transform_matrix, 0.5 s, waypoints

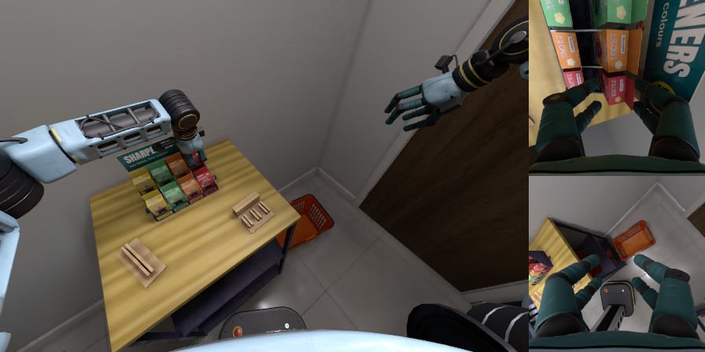R 531 -418 290, 39 25 -88, -14 -93 -33, 44, tips 19 -30 131, 19 30 132, -19 30 131, -19 -30 131. L 608 185 146, 35 20 -91, 79 45 40, 46, tips 19 31 131, 19 -31 131, -19 -31 132, -19 31 131. Base. Camera 131 -9 574, 64 -7 -77, -10 -99 0
right matrix: 0.908 -0.142 0.393 0.531 -0.255 -0.934 0.251 -0.418 0.332 -0.328 -0.885 0.290; gripper: 0.044; thumb: 0.019 -0.030 0.131; index: 0.019 0.030 0.132; middle: -0.019 0.030 0.131; ring: -0.019 -0.030 0.131
left matrix: -0.495 0.793 0.354 0.608 0.869 0.455 0.196 0.185 -0.005 0.405 -0.914 0.146; gripper: 0.046; thumb: 0.019 0.031 0.131; index: 0.019 -0.031 0.131; middle: -0.019 -0.031 0.132; ring: -0.019 0.031 0.131
base: 0.000 0.000 0.000

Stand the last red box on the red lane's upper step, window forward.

right matrix: 0.910 -0.135 0.391 0.531 -0.247 -0.936 0.251 -0.418 0.332 -0.325 -0.885 0.290; gripper: 0.045; thumb: 0.019 -0.031 0.131; index: 0.019 0.031 0.132; ring: -0.019 -0.031 0.131
left matrix: -0.500 0.793 0.349 0.582 0.866 0.459 0.198 0.213 -0.004 0.401 -0.916 0.215; ring: -0.019 0.032 0.131
